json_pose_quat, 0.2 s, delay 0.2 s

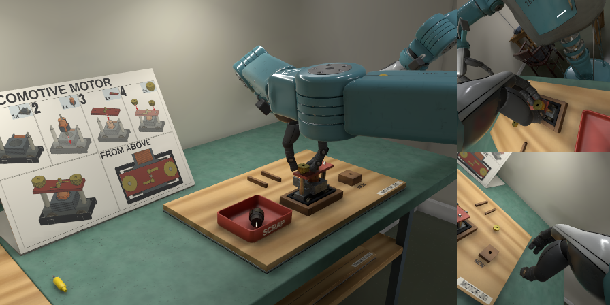R 468 -213 170, 0 0 -100, 99 -15 0, 42, tips 15 18 124, 24 76 126, 7 75 125. L 519 45 115, 0 0 -100, 69 73 0, 21, tips 16 -28 124, 24 -65 125, 6 -63 124. Base. Camera 114 822 472, 57 -74 -36, -79 -61 1
{"right": {"position": [0.468, -0.213, 0.170], "rotation": [0.000, 0.759, 0.651, -0.001], "gripper": 0.042, "thumb": [0.015, 0.018, 0.124], "index": [0.024, 0.076, 0.126], "middle": [0.007, 0.075, 0.125]}, "left": {"position": [0.519, 0.045, 0.115], "rotation": [0.001, 0.370, 0.929, 0.000], "gripper": 0.021, "thumb": [0.016, -0.028, 0.124], "index": [0.024, -0.065, 0.125], "middle": [0.006, -0.063, 0.124]}, "base": [0.000, 0.000, 0.000]}

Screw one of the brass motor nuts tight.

{"right": {"position": [0.467, -0.212, 0.170], "index": [0.024, 0.075, 0.126], "middle": [0.007, 0.075, 0.126]}, "left": {"position": [0.518, 0.046, 0.117], "rotation": [0.001, -0.013, 1.000, 0.000], "gripper": 0.032, "thumb": [0.016, -0.023, 0.124], "index": [0.024, -0.070, 0.125], "middle": [0.006, -0.070, 0.125]}}
